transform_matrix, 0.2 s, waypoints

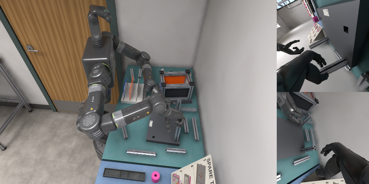R 406 -494 1093, 9 -31 -95, 87 48 -7, 53, tips 15 13 125, 24 81 126, 6 81 126, -10 40 66, -21 39 59. L 466 -250 974, 94 -24 -26, 25 97 0, 25, tips 15 -26 125, 24 -65 126, 6 -65 126, -10 -43 56, -22 -42 51. Base. Camera 209 -1032 1904, 2 71 -70, 100 -5 -3
right matrix: -0.482 0.871 0.092 0.406 0.818 0.485 -0.311 -0.494 -0.315 -0.074 -0.946 1.093; gripper: 0.053; thumb: 0.015 0.013 0.125; index: 0.024 0.081 0.126; middle: 0.006 0.081 0.126; ring: -0.010 0.040 0.066; little: -0.021 0.039 0.059
left matrix: -0.247 0.250 0.936 0.466 0.069 0.968 -0.241 -0.250 -0.967 0.005 -0.256 0.974; gripper: 0.025; thumb: 0.015 -0.026 0.125; index: 0.024 -0.065 0.126; middle: 0.006 -0.065 0.126; ring: -0.010 -0.043 0.056; little: -0.022 -0.042 0.051
base: 0.000 0.000 0.000

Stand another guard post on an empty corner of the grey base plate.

right matrix: -0.531 0.837 0.130 0.464 0.727 0.529 -0.438 -0.460 -0.436 -0.138 -0.889 1.096; ring: -0.010 0.040 0.065; little: -0.021 0.039 0.060
left matrix: -0.247 0.249 0.937 0.447 0.069 0.969 -0.239 -0.244 -0.967 0.006 -0.256 1.018; gripper: 0.041; thumb: 0.015 -0.017 0.125; index: 0.024 -0.076 0.126; middle: 0.006 -0.076 0.126; ring: -0.010 -0.041 0.060; little: -0.022 -0.040 0.055
